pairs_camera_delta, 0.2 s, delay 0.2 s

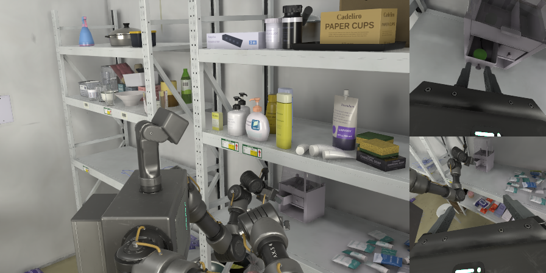R 181 261 1201, 25 19 95, 97 -9 -23, 110. L 322 287 1856, 61 47 64, 64 18 -75, 30. Camera 867, -4 -97 -26

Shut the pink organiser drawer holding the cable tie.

R: position x=+0 y=+0 z=-1 | L: position x=+0 y=+0 z=+0 rotation rx=+0.0 ry=-0.2 rz=-0.1 grip=-30
